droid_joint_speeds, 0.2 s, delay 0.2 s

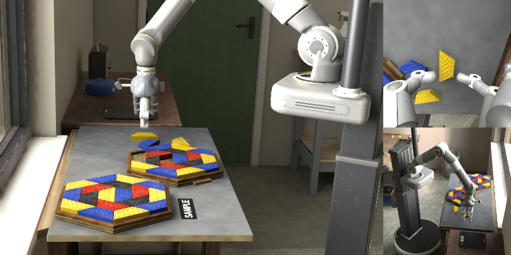R joints -1 44 7 100 -19 42 65, 618 57 900, 0 0 -100, 44 -90 0, 42, tips 0 -34 158, 30 124 157, 0 31 160, -30 125 157. Torso joints 836. Base. Camera -270 1809 1465, 36 -89 -28, -92 -39 5

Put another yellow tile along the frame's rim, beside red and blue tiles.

[-0.01, 0.07, -0.01, -0.02, 0.01, -0.06, 0.02, 0.73, 0.000, 0.000, 0.000, 0.000, 0.000, 0.000, 0.000, 0.000, 0.000, 0.000, 0.000, 0.000, 0.000, 0.000, 0.000, 0.00]
